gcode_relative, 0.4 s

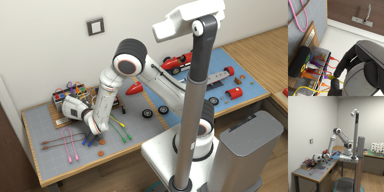R 609 292 128, 80 -48 -36, 53 85 5, 0, tips 25 52 155, 26 77 157, 10 64 89, -14 61 80, -31 59 72. Base. Camera -463 567 1269, 58 -36 -73, -54 -84 -1

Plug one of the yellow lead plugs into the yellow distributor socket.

G91 G1 X-0.5 Y1.0 Z-42.4 A-1.9 B0.6 C0.0 S0.1
